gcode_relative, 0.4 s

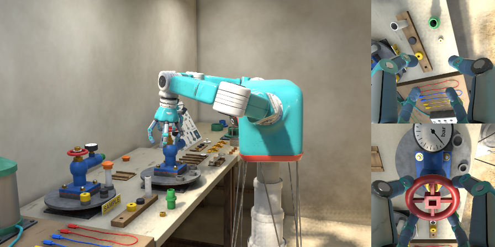R 430 44 257, 0 0 -100, -53 85 0, 72, tips 0 -44 123, 43 0 123, 0 41 123, -42 0 123. L 386 379 275, 14 0 -99, -97 -22 -14, 62, tips 0 38 123, 37 0 123, 0 -38 123, -38 0 123. Base. Camera 101 1750 605, 15 -97 -19, -99 -15 -2

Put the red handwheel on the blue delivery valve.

T1 G91 G1 X-0.9 Y0.2 Z-9.6 A-0.1 B-0.4 C-0.5 S57.4
T2 G91 G1 X0.0 Y0.0 Z0.0 A0.0 B0.0 C0.0 S62.0
